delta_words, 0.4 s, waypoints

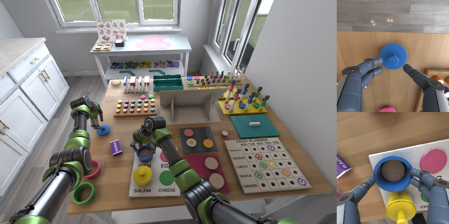R -130 752 453, -1 100 0, 100 1 -8, 75, tips 0 -47 145, 12 46 146, -12 46 146. L -427 749 639, 0 100 0, 0 0 100, 44, tips 0 31 145, 12 -30 147, -12 -30 147. Base. Camera 1691, 0 71 70, 100 0 0

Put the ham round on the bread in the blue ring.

R right 0 tipaway 0 open 17t500491500i500508500m500508500 L cw 1 open 1t500501500i500500500m500500500 B500499500
